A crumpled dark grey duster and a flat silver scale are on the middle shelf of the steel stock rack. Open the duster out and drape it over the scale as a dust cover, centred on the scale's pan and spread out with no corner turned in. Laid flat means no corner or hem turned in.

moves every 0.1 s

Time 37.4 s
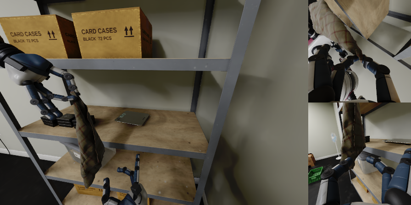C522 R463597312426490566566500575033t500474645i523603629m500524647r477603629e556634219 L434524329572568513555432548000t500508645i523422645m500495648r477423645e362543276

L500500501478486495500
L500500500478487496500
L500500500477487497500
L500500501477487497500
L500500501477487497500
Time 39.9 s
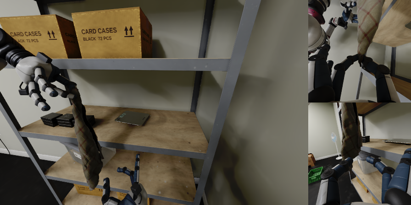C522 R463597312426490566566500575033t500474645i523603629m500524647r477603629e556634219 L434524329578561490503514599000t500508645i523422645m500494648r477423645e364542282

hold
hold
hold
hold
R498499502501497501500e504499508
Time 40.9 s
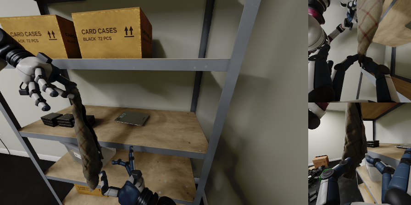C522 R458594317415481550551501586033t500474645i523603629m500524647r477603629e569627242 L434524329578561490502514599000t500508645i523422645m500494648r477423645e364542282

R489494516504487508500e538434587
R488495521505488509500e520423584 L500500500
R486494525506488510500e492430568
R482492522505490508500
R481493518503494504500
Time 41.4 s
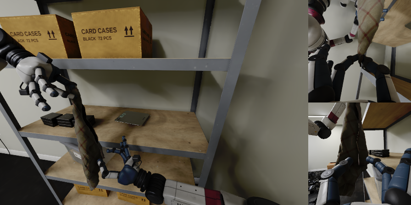C522 R450591327411463529531500595033t500474645i523603629m500524647r477603629e573595278 L434524329578561490502514599000t500508645i523422645m500494648r477423645e364542281

R485496513
R489498510
R493499506
hold
hold
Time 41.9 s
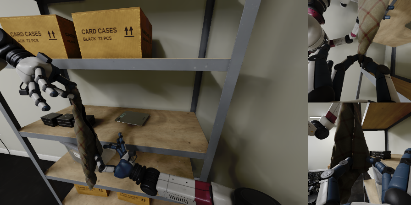C522 R445589332411462527529499596033t500474645i523603629m500524647r477603629e566591282 L434524329578561490502514599000t500508645i523422645m500494648r477423645e364542282

hold
hold
hold
hold
hold
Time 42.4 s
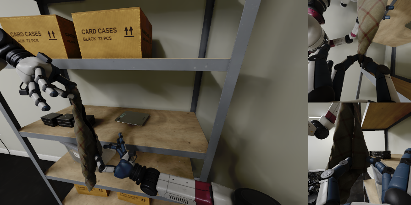C522 R445589332411462527529499596033t500474645i523603629m500524647r477603629e566591282 L434524329578561490502514599000t500508645i523422645m500494648r477423645e364542282

hold
hold
hold
hold
hold
hold
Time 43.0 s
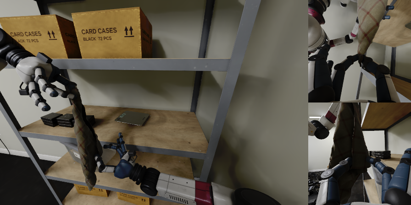C522 R445589332411462527529499596033t500474645i523603629m500524647r477603629e566591282 L434524329578561490502514599000t500508645i523422645m500494648r477423645e364542282

hold
hold
R498500501499502500500t500497500m500502500
R496500502499503500500t500496500m500504500
R492499502500506500500
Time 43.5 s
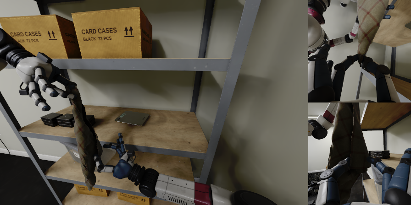C522 R444589332412462529531500595036t500472645i523603629m500526647r477603629e565593281 L434524329578561490502514599000t500508645i523422645m500494648r477423645e364542282

R489499503500508499500
R487499503500509500500
R488499504500509500500
R491499503499507500500e486520486
R494499502499504500500e490514489
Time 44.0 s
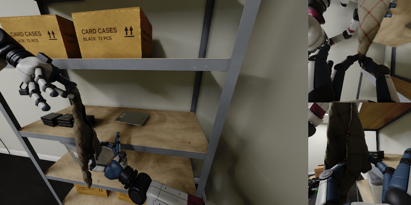C522 R439589334417463542545500589040t500470645i523603629m500528647r477603629e558602275 L434524329578561490503514599000t500508645i523422645m500494648r477423645e364542282

R497500501500502501500e494507495
Re498502498
hold
hold
hold
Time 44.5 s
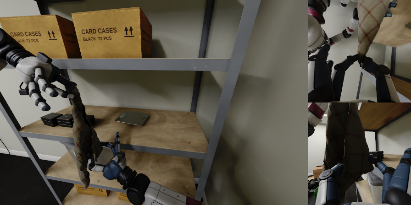C522 R438589334418462543546501589040t500470645i523603629m500528647r477603629e556604274 L434524329578561490503514599000t500508645i523422645m500494648r477423645e364542282

R500500500
hold
hold
hold
hold
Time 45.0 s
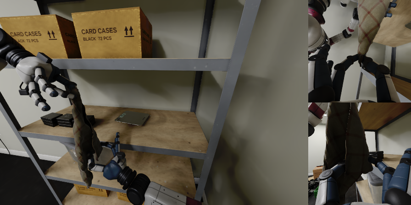C522 R438589334418462543546501589040t500470645i523603629m500528647r477603629e556604274 L434524329578561490502514599000t500508645i523422645m500494648r477423645e364542282

hold
hold
hold
hold
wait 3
Re502495504
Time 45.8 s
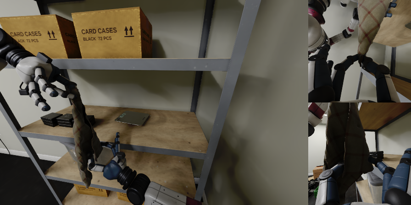C522 R438589334418462543546501589040t500470645i523603629m500528647r477603629e556604274 L434524329578561490503514599000t500508645i523422645m500494648r477423645e364542282

Re504487510
Re504481514
R500500500e503478515
Re502476516
R500500499500501499500t500505500m500495500e502481512
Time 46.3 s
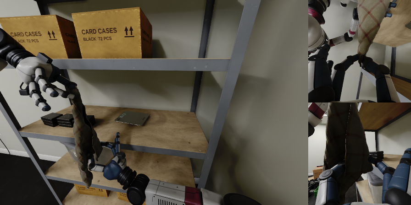C522 R438589334418462543546501589040t500470645i523603629m500528647r477603629e558595281 L434524329578561490503514599000t500508645i523422645m500494648r477423645e364542282

R500500498500503499500e502493505
R501500496499506499500t500505500m500495500e502507496
R502501494499510498500t500501500m500498500e501521487
R503501491500514499500t500511497i500498502m500482494r500498502
R503501489501518500500t500521492i500495504m500469486r500495504
